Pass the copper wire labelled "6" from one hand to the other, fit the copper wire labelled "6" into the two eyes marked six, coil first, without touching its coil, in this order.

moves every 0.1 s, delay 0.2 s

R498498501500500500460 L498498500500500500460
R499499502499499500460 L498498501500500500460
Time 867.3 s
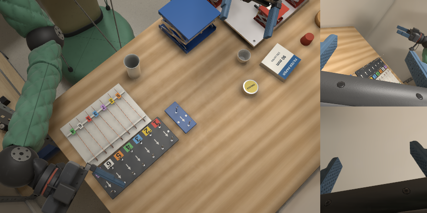C573 R468662241587527459545491589110e396705373 L543641342475515404408464518110e539691505

R499500505497497499460 L498498501500500500460
R499503510494494499460 L499498501500500500460
R498506516490491498460 L499498500500500500460
R498507519487490498461 L498498500500500500473
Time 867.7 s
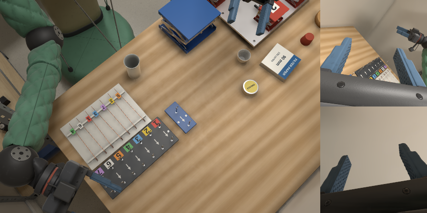C573 R468663244589525462540495591059e394707374 L543641342475515404408464518048e539691505

R498507522485489497500
R499508524484489497500
R500509524484490497500
R500510525484491497500
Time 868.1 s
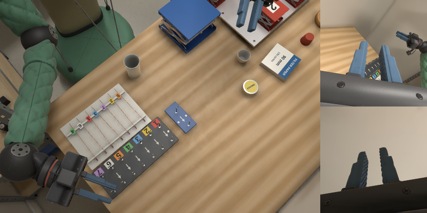C573 R468667252595516472526513595020e387712379 L543641342475515404408464518021e539691505

R500509525484492497500
R501509526483492497500
R501509526482493498500
R500510526482493498500
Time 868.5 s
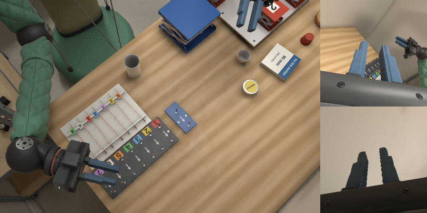C573 R469671263598507480516536592020e381716385 L543641342475515404408464518021e539691505

R499510526482494498500
R498509525482495498500
R496511525482496499500
R495511525481496499500 L497498500501501500500
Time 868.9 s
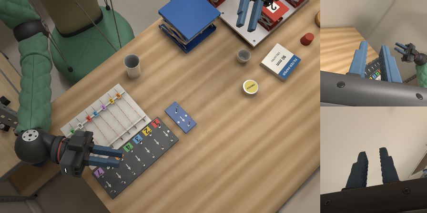C573 R470676274599502487509559580020e375720392 L543641342475515404408464518021e539691505

R494510524481496499500 L494496498502502502500
R494510524481497500500 L489494495505505504500
R494510524482498501500 L483492492509507507500
R494510524482498501500 L479490491512509509500
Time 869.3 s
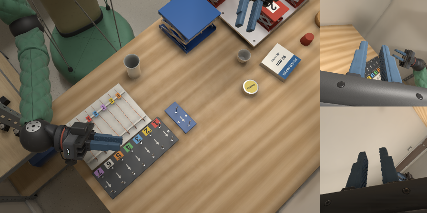C573 R468681284600499492506579561020e368723398 L541640341471518406410461520021e541689503

R492509523482498500500e489505514 L476489490513509509500
R490510522481499501500e488505516 L475489490513509509500
R488510523481500501500 L473489489514508509500
R487510523481501502500 L472490488516507509500
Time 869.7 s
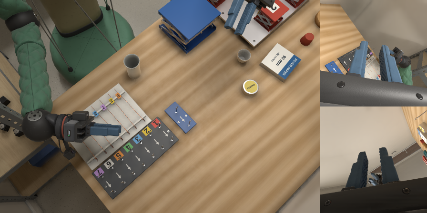C573 R466686293600500494503592539020e362726406 L532636337457530415419446522021e548683493

R486511524481501502500 L471491487517506508500
R486510525481502503500 L470493486517505507500
R487509525482503503500 L468494485517504507500
R487508524483503503500e486502525 L467496485517502506500
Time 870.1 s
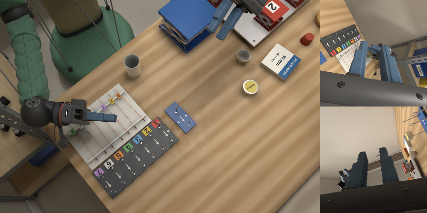C573 R461690304600502492499599512020e354728416 L520633332446543428428432514021e553676478

R486508523482504504500 L466497484518501504500
R484507521482505505500 L465499483519500503500e500486454
R482507518483505506500 L463500482519499502500e498487452
R481507516484505507500 L462503482519498500500e496487453
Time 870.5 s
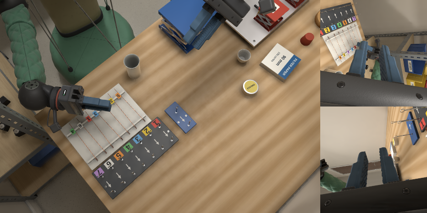C573 R456694313599506485492599486020e346728429 L507633325441556442432426497021e554670462

R481507515484505509500 L462506481519497499500
R482508515485505510500 L461509481518495498500
R481510515485505510500 L460512481517494496500
R482510514486504511500 L460515482516493494500
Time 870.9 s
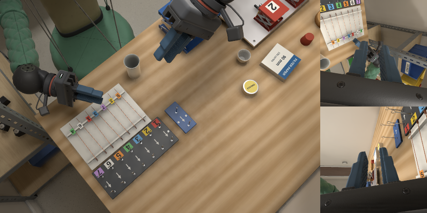C573 R449698320596514475477591465020e337728438 L491636317444571456432431474021e551664443

R483510514487504512500e487497517 L461519481515493492500
R483510512488504513500e491497516 L461523481514492490500
R483510511488503514500e491497515 L461527482513491489500
R482508510489503515500e491497510 L461531483511491488500
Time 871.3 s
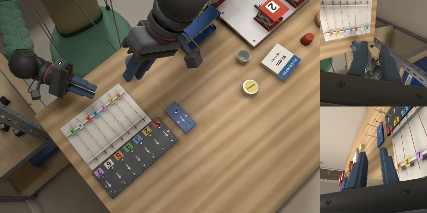C573 R442703325590525466460577451020e330727447 L474644310457585468429447453021e545659426

R482507509490502516500e493497508 L463534484509491487500
R483506508491501517500e494498503 L467537485506491486500
R483505507492501517500e495499499 L470540486504492486500
R482504506494500518500e495501494 L473544488502492486500
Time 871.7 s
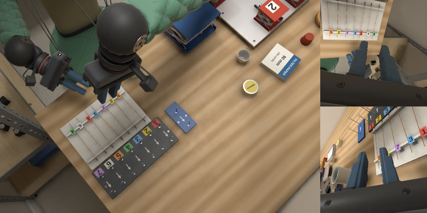C573 R435706329582540459442558443020e325725453 L459659303478594476429467438021e535657412

R481503504495499518500e495502489 L477544490500493486500
R481502503496498519500 L480546491497495487500
R480500503498498519500 L483548492496496487500
R478498502499497519500 L486550494494498488500
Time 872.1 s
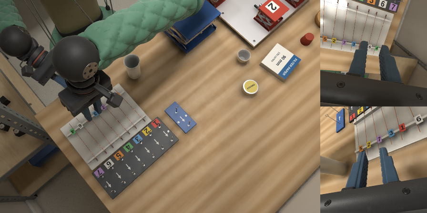C573 R427708331569557456430537438020e322725451 L449678298499597475430482431021e526660404

R477497501500497518500 L489550495493499489500
R477497501500496518500 L492549497493500491500
R479496501501496516500 L495542498493501493500
R483496501501497512500 L498533500494501495500
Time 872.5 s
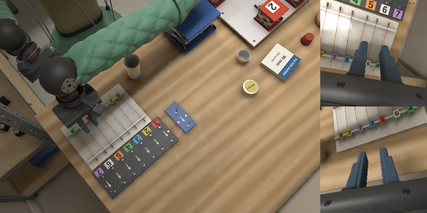C573 R417708331554573458426517435020e316725440 L444700295515593467429486431021e521666404

R489497501501499508500 L499521501496501496500
R495497501501499504500 L500509501498501498500
L500503502
R500499501500500501500
